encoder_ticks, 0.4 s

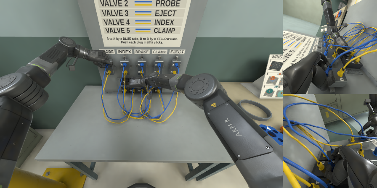R joints 98 -2 -139 40 27 27 50, 708 65 97, 59 19 -78, -4 98 21, 6, tips 19 33 105, 19 61 107, 7 45 63, -10 43 56, -22 42 50. L joints 98 26 -83 28 138 -71 -109, 715 215 264, 55 -23 -80, 11 97 -21, 5, tips 19 -33 106, 18 -61 108, 6 -45 63, -10 -44 56, -22 -42 51. Torso joints 265. Base. Head 0 38. Camera 112 2 563, 75 0 -66, 0 -100 0
3164,2030,466,2502,2357,2350,2617,6,19,33,105,19,61,107,7,45,63,-10,43,56,-22,42,50,3166,2347,1100,2368,3613,1237,806,5,19,-33,106,18,-61,108,6,-45,63,-10,-44,56,-22,-42,51,265,0,0,2048,2049,2476

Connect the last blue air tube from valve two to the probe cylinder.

3185,2071,511,2596,2311,2305,2622,6,18,32,105,19,60,107,7,45,63,-10,43,56,-22,42,51,3164,2421,1092,2512,3605,1289,858,6,19,-32,105,18,-61,108,6,-45,63,-10,-44,56,-22,-42,51,266,0,0,2048,2048,2475
